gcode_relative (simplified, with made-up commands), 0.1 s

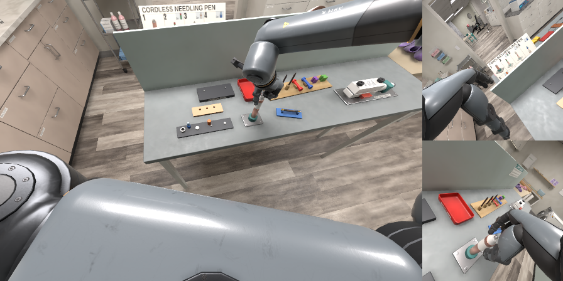R 549 -112 141, 2 -1 -100, 71 -70 2, 19, tips 16 21 123, 26 71 125, 6 44 74, -13 40 66. L 500 362 452, 0 -1 -100, -97 -26 0, 96, tips 17 13 122, 29 -106 123, 6 -107 125, -18 -107 121. Base. Head 10 62. Camera 114 12 551, 47 8 -88, 17 -98 0

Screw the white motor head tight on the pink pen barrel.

T1 G91 G1 X0.6 Y0.0 Z0.1 A0.3 B0.1 C10.8 S16.6
T1 M100 (thumb) 1.0 1.8 1.0
T1 M100 (index) 0.1 -3.9 0.0
